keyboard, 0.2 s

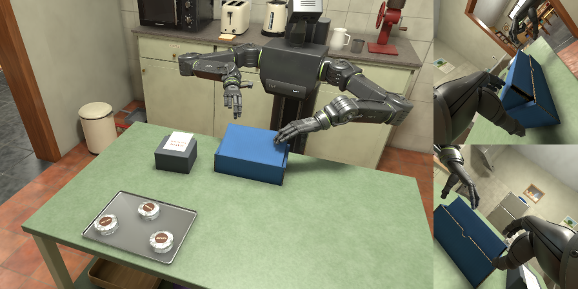R 81 558 994, 1 81 -58, 2 -58 -81, 51, tips 13 9 105, 20 71 105, 5 73 105, -9 34 56, -18 33 50. L 252 591 863, -38 92 -13, 92 39 7, 81, tips 13 10 103, 18 -89 104, 3 -90 105, -11 -90 102, -24 -88 86. Base. Camera 697, 1 57 82, 100 -2 0

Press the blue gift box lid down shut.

R> a42 f12 w2 k6 e3 x22 thumb 0 6 0 index 0 -8 0 middle 0 -7 0 L> d2 f11 w7 q1
